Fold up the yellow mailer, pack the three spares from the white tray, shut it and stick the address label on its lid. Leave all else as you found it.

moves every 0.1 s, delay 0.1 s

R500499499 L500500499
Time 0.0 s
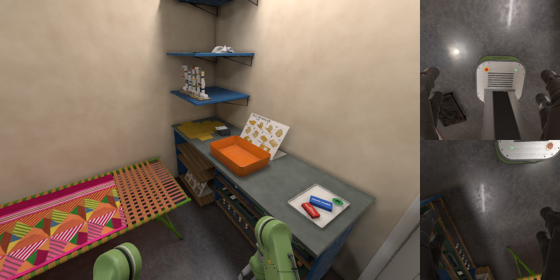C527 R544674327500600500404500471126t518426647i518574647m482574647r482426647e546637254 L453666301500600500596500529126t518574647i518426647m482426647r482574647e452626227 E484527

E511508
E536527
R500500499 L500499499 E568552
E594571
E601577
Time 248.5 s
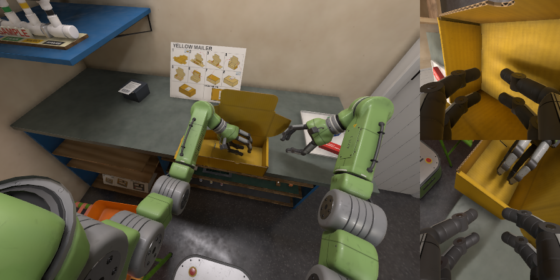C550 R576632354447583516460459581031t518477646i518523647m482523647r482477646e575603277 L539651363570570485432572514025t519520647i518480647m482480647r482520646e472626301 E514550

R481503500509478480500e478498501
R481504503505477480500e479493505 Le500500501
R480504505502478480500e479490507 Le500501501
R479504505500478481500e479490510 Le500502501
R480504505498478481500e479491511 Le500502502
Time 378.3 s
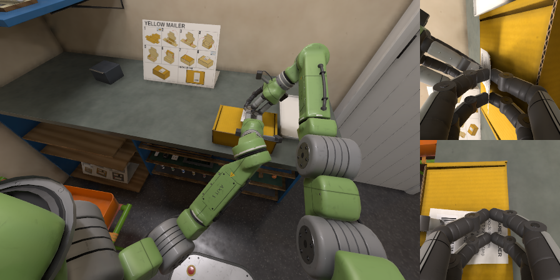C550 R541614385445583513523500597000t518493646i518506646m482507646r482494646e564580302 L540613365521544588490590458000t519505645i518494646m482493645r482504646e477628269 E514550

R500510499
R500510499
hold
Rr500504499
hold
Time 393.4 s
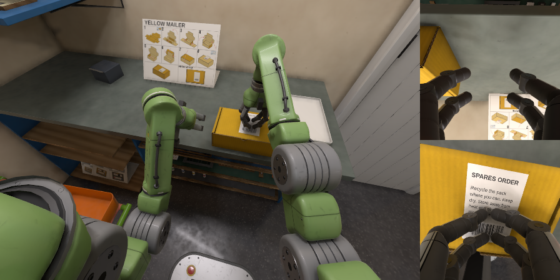C550 R540615367500600499600500495000t518492645i518506645m482506645r482493645e547574294 L483613367515577562403500523050t519533646i518467647m482467646r482533647e462622276 E514550

R500511498t500497502i500505502m500505502r500496502
R500508498t500497502i500506503r500495502
Rt500497503r500497502
R501507499
R501506499t500495503i500505503
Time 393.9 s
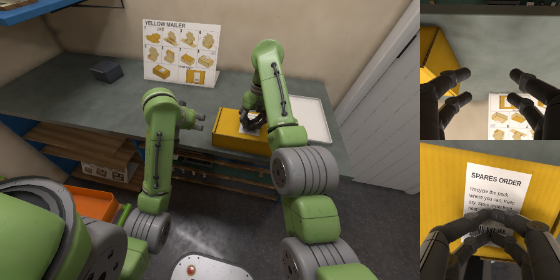C550 R540616368500600501600500495000t519493645i518507645m482509646r482491646e547576294 L483613367515577563403500523050t519533646i518467647m482467646r482533647e463622277 E514550

R501502499i500505503m500503502
R501495499499499500500t500494503i500506503r500497501
R504484496501491498500t500494503m500501501r500498501
R508474493503482495500t500498501i500503501m500499499r500499500
R512479490505473492500t500502499i500499499r500501500
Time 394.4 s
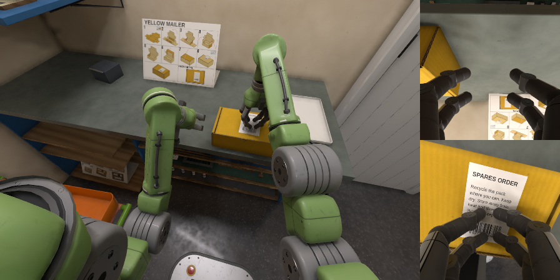C550 R542610366503600503600497508010t519487648i518513648m482511647r482489647e547573291 L483613367515577562403500523050t519533646i518467647m482467646r482533647e462622276 E514550

R514489488506467491500i500498498
R515496488506464490500i500498499
R516496489507463490500t500501499e503521479 Le500499501
R517496489506463490500
R517496488505464489500
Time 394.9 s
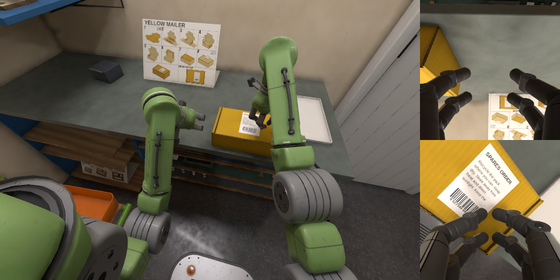C550 R550607361513597522572476565005t519490647i518511647m482510646r482490647e548584281 L483613367515577562403500524050t519533646i518467647m482467646r482533647e462622276 E514550

R518498488505464488500
R518498488504465487500
R519499488503465485500
R519499488503465484500
R519500489502466482500e506521485 Le500499501
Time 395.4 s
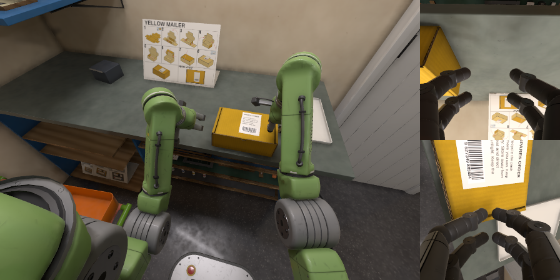C550 R561606355517590541503458591005t519490646i518510647m482510646r482490647e552600274 L483613367515577562403500524050t519533646i518467647m482467646r482533647e462622277 E514550

R519500489502467481500
R520500488501467480500
R521502488501468479500
R521503489501469478500
R521502489501469477500
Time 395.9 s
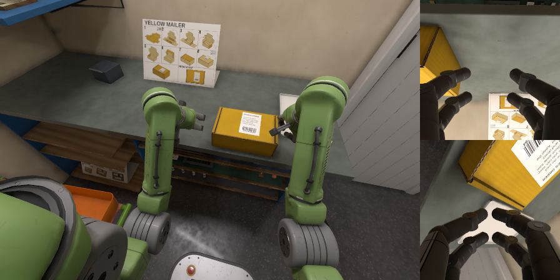C550 R571606351520582554443465574005t519490646i518510647m482510646r482490647e555613267 L483613367515577562403500524050t519533646i518467647m482467646r482533647e462621277 E514550

R521502488501469477500
R521502488501469477500
R521503489501469477500
R520502490501471479500
R513501493501482487500
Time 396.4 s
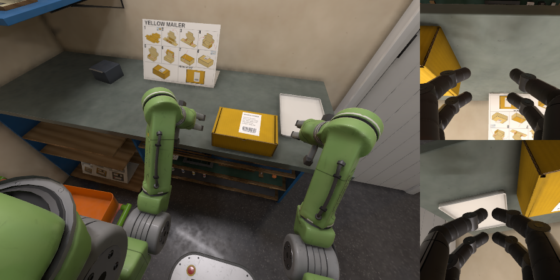C550 R583607345517571568403498525005t519490646i518510647m482510646r482490647e561625260 L483613367515577562403500524050t519533646i518467647m482467646r482533647e462622277 E514550

hold
R499499499500499499500
hold
hold
B501500503
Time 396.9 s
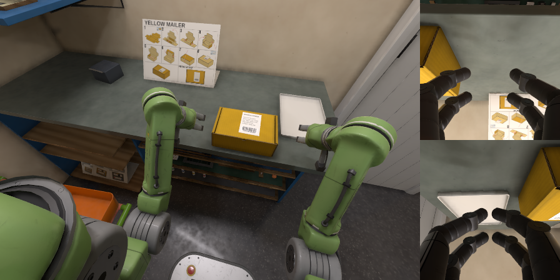C550 R583607345516571569403500523005t519490646i518510647m482510646r482490647e561626259 L483613367515577562403500523050t519533646i518467647m482467646r482533647e462622277 E514550

B502500509
B504500516
B506499522
B508499528
B509499534
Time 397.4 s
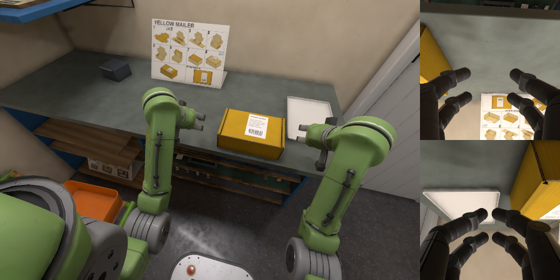C550 R583607345516571569403500523005t519490646i518510647m482510646r482490647e561626260 L483613367515577562403500523050t519533646i518467647m482467646r482533647e462622277 E514550

B510500540
B512500546
B514499551
B515499556
B516499561
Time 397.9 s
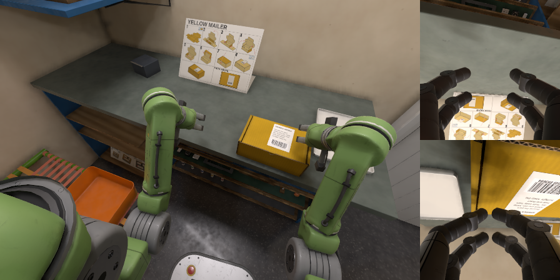C550 R583607345516571569403500523005t519490646i518510647m482510646r482490647e561626260 L483613367515577562403500523050t519533646i518467647m482467646r482533647e462622277 E514550

B517500566
B518500570
B519500573
B520499576
B521499579
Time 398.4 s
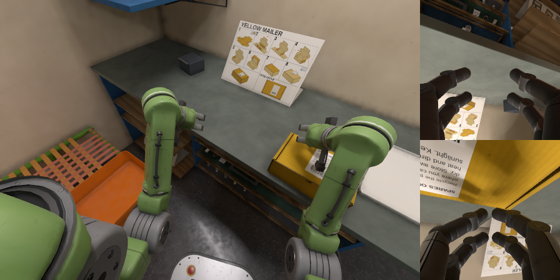C550 R583607345516571569403500523005t519490646i518510647m482510646r482490647e561626260 L483613367515577562403500523050t519533646i518467647m482467646r482533647e462622277 E514550

B522499582
B522500584
B522500585
B522500585
B523499586
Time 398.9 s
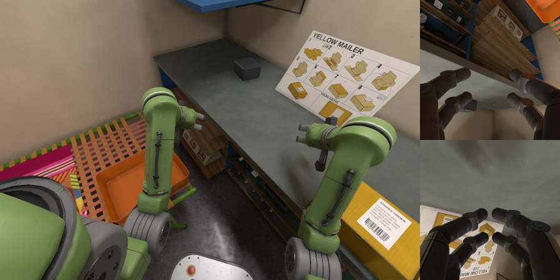C550 R583607345516571569403500523005t519490646i518510647m482510646r482490647e561626259 L483613367515577562403500524050t519533646i518467647m482467646r482533647e462622277 E514550

B523499586
B523500586
B522500585
B522500583
B521500581
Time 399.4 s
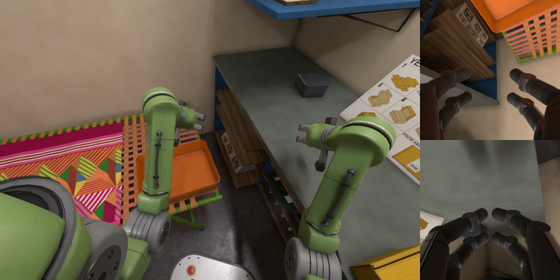C550 R583607345516571569403500523005t519490646i518510647m482510646r482490647e561626259 L483613367515577562403500524050t519533646i518467647m482467646r482533647e462622276 E514550

B521500578
B520499575
B519499572
B517499569
B517500564
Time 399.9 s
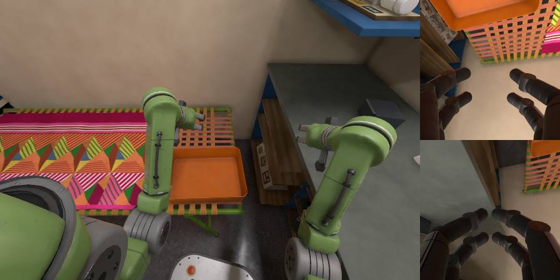C550 R583607345516571569403500523005t519490646i518510647m482510646r482490647e562626257 L483613367515577562403500524050t519533646i518467647m482467646r482533647e463622276 E514550

B516500559
B514499555
B512499550
B512499544
R500499498 B510499538
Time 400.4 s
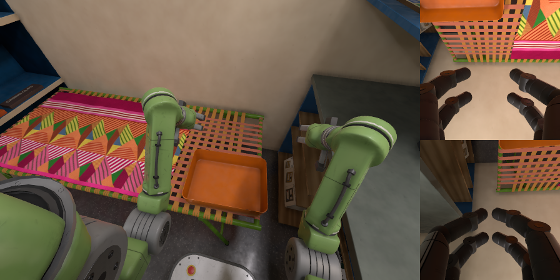C550 R583607345516571569403500523005t519490646i518510647m482510646r482490647e561626259 L483613367515577562403500524050t519533646i518467647m482467646r482533647e462622277 E514550

B508500532
B507500526
B506500519
B503499513
B501500507
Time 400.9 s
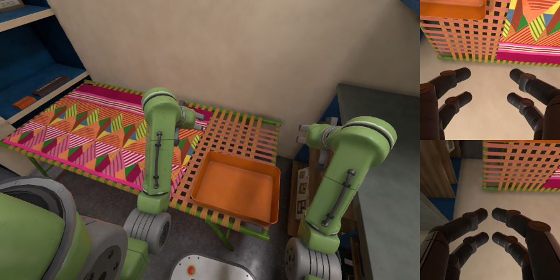C550 R583607345516571569403500523005t519490646i518510647m482510646r482490647e561626259 L483613367515577562403500524050t519533646i518467647m482467646r482533647e462621276 E514550

hold
hold
hold
hold
R501521496497500501500t500497500i500503500m500503500r500497500 L502519499497500501500t500497500i500503500m500503500r500497500
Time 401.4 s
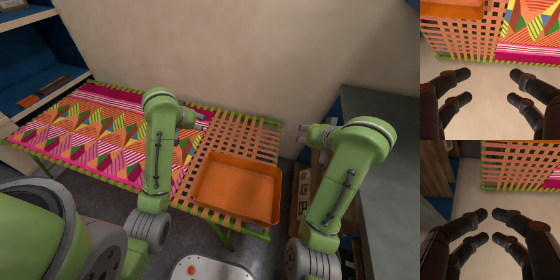C550 R583607345516571569403500523005t519490646i518510647m482510646r482490647e561626259 L483613367515577562403500523050t519533646i518467647m482467646r482533647e462622277 E514550

R502542493493501502500t500491500i500509500m500509500r500491500 L503539497495501502500t500495500i500508499m500508499r500492499
R503551492492501502500t500486500i500514500m500514500r500486500 L503548497494501502500t500499500i500502500m500502500r500498500
R503550492492501502500t500484500i500517500m500517500r500483500 L504547497493501502500t500494499i500509498m500508498r500492498
R502550492492502502500 L504547497493501502500t500501500i500498500m500498500r500502500
R502550492492502502500t500494500 L504547497493501502500m500498501
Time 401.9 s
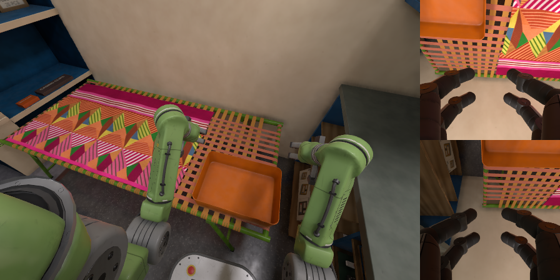C550 R585635341515581557403500526042t519471647i518529647m482528646r482472647e559634250 L485640366513585552403499525039t519528646i518473646m482473646r482527646e462628271 E514550

R502551492492501503500 L503547497494501501500
R503550492492501503500 L504546497494502501500r500502501
R503550491492501502500 L504547497494502502500m500499500
R503551491492501502500 L504547497493501502500
R503551492492501502500 L503547497493501502500
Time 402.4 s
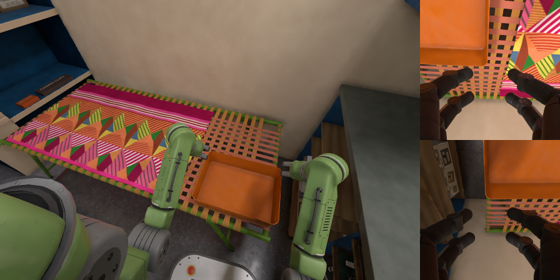C550 R586661337512589545404499527044t519470647i518530647m482530646r482470647e557639243 L487663365512590541404500528044t519530646i518470646m482470647r482530647e461633269 E514550

R502550493492501502500 L503546497494501502500
R502549492492502502500 L504546497494501502500
R503550492492502502500 L504546497494501502500
R503550492492501502500 L504547497494501502500
R502546492493501502500 L503544497494501501500
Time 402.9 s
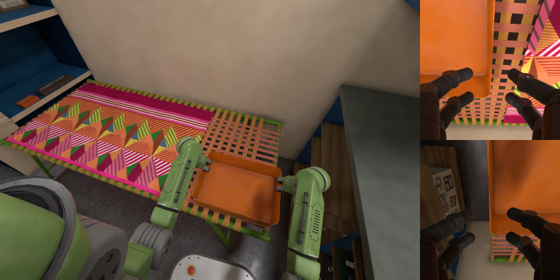C550 R588691332509595529405500530044t519470647i518530647m482530646r482470647e557642242 L489692363508596528405500530044t519530646i518470646m482470647r482530647e462637271 E514550

R501528495496501501500 L502526498
R500509498 L500508499499500500500
hold
hold
hold
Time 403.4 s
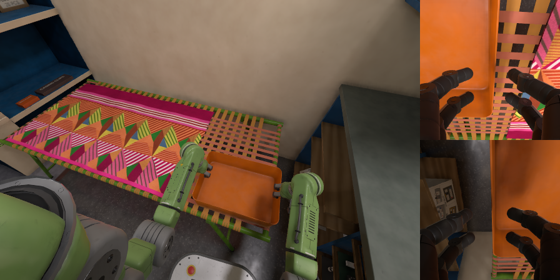C550 R588696332509596527405500530044t519470647i518530647m482530646r482470647e557642242 L490696363508596526405500530044t519530646i518470646m482470647r482530647e463637272 E514550

hold
R500499500
L499498500
R500499500
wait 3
R499511504t500505500i500495500m500495500r500506500 L499512503t500496500i500504500m500505500r500495500
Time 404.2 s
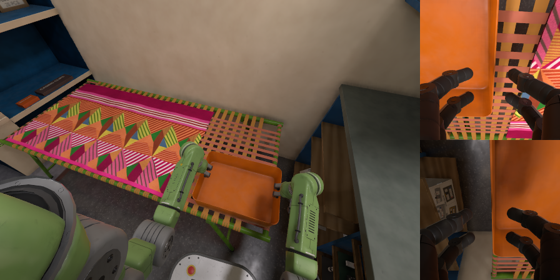C550 R588696332509596527405500530044t519470647i518530647m482530646r482470647e557642243 L489696363508596526405500530044t519530646i518470646m482470647r482530647e463637272 E514550

R498523508 L499524506
R499527509t500505500i500495500r500506500 L499528507t500496500i500504500m500505500r500495500
R500525507500499500500i500496499m500497500r500504499 L499525507t500496500i500504500m500504500r500496500
R500521504t500509497i500486496m500487496r500514495 L499521505t500495499i500508499m500509498r500491498
R500517503t500501500i500498500m500499500r500502500 L500517503t500499500i500501500m500502500r500499500
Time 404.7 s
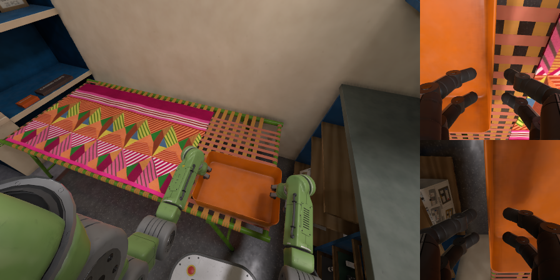C550 R588709336508596526404500529028t519478646i518521646m482522646r482480646e558643246 L489709366508596526405500530031t519523646i518477646m482478646r482522646e463639276 E514550

R501515502m500501501r500497501 L500515502t500495499i500507498m500507498r500493498
R501514502 L501513502t500500501i500499501m500497501r500503501
R500508501 L501508501t500501501
R500502500 L500502500
hold
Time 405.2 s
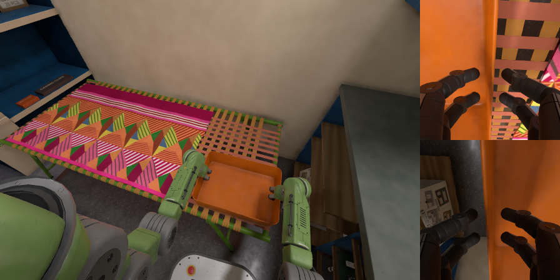C550 R588715337508596526404500530030t519477647i518522647m482523647r482478646e559643248 L489714367508596526405500530029t519523647i518478647m482478647r482522647e464639278 E514550

Li500499500
Rt500503500i500497500m500497500r500502500 Lt500497500i500503500m500503500r500497500
Rt500505500i500495500m500495500r500505500 Lt500495500i500505500m500505500r500495500
Rt500505500m500495500 Lt500494500i500505500m500505500r500495500
Rt500505500i500495500m500495500r500505500 Lt500495500i500505500m500505500r500495500
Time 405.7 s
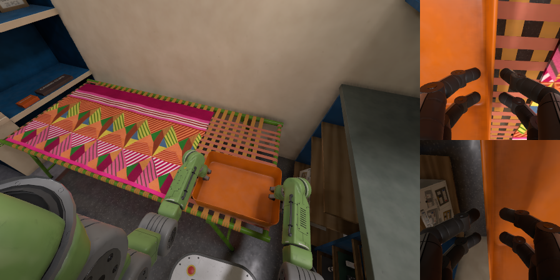C550 R588714337508596526404500530021t519481647i518519647m482519647r482481646e559643248 L489714367508596526405500530021t519518647i518481647m482481647r482519647e464639278 E514550

Rt500505500i500495500m500495500r500505500 Lt500495500i500505500m500505500r500495500
Rt500505500i500495500m500495500r500505500 Lt500495500i500505500m500505500r500495500
Rt500505500i500495500m500495500r500505500 Lt500495500i500506500m500505500r500494500
Rt500505500i500495500m500495500r500505500 Lt500495500i500506500m500505500r500494500
Rt500505500i500495500m500495500r500505500 Lt500495500i500506500m500505500r500494500
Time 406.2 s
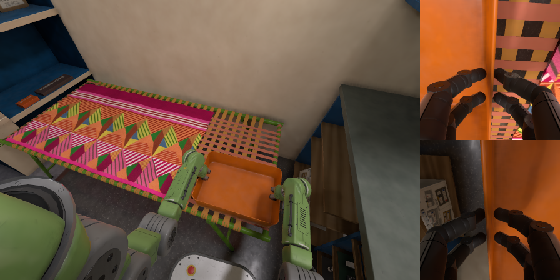C550 R588714337508596526404500530007t519489647i518512647m482512647r482488647e559643248 L489714367508596526405500530005t519510647i518489647m482488647r482511647e464639278 E514550

Rt500505500i500495500m500495500r500505500 Lt500495500i500506500m500505500r500494500
Rt500505500i500495500m500495500r500505500 Lt500495500i500501500m500505500r500495500
Rt499500500i500499500m500495500r500505500 Lt500498499i500504498m500502499r500497499
Rt500508496i500487494m500488494r500511494 L500500500t500491495i500516492m500513493r500486492
Rt500516491i500476486m500477486r500523487 Lt500483490i500527485m500525486r500475485
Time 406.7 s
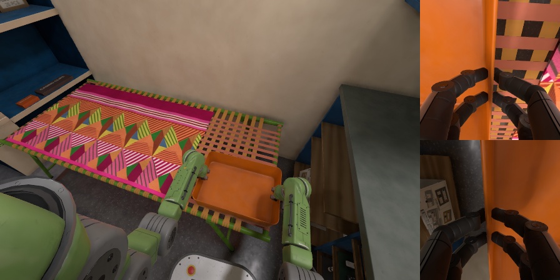C550 R588714337508596526404500530000t518493647i518508647m482507647r482492647e559643248 L489714368508596526405500530000t519506647i518491647m482492647r482507647e464639278 E514550

Rt500522487i500468480m500469480r500530480 Lt500479487i500533479m500531481r500469480
Ri500470481m500471481
Li500532480m500529482
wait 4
R500498499 L499498499
hold
hold
hold
R500496499 L500496500
R500492499e500496500 L500492500e501495501
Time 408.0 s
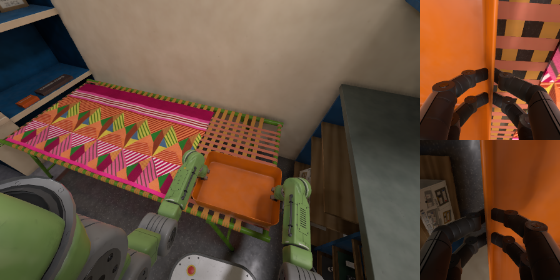C550 R588714337508596526404500530000t518494646i518507646m482506646r482493646e559643247 L489714367508596526405500530000t519505646i518492646m482493646r482506646e464639278 E514550

R500485500e500490501 L500485499e501489501
R500479499e500485501 L499478499e500485500
R500477499e500484500 L499477499e500484500
R500481499e500485500 L499481499e501484501
R500483499e500485501 L500483500e501485501
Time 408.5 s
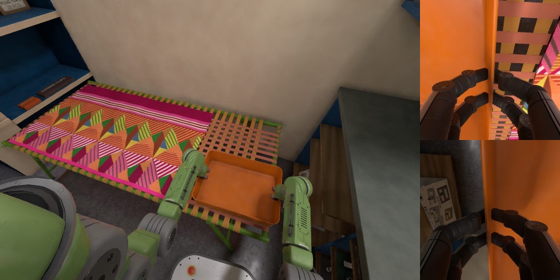C550 R588712337508596526404500530000t518494646i518507646m482506646r482493646e559643247 L489712367508596526405500530000t519505646i518492646m482493646r482506646e464638277 E514550

R500485499e500485501 L500485500e501486501
R500485499e500485501 L500485500e500486501
R500484499e500485501 L499484499e500485501
R500483499e500485501 L499483499e500484501
R500483499e500485501 L499483499e500484501
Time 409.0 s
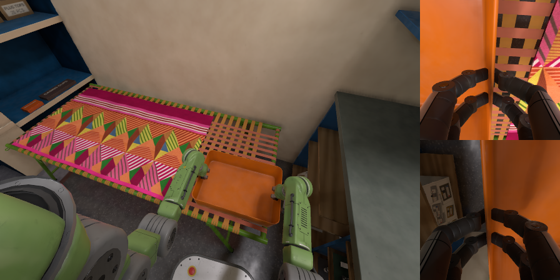C550 R588712337508596526404500530000t518494646i518507646m482506646r482493646e559643247 L489712367509596526405500530000t519505646i518492646m482493646r482506646e464638277 E514550

R500484499e500485501 L500484499e501485501
R500484499e500485501 L500483500e501485501
R500485499e500485501 L500484500e501485501
R500483500e500485501 L499483499e500485501
R500483499e500485501 L499484499e500485501
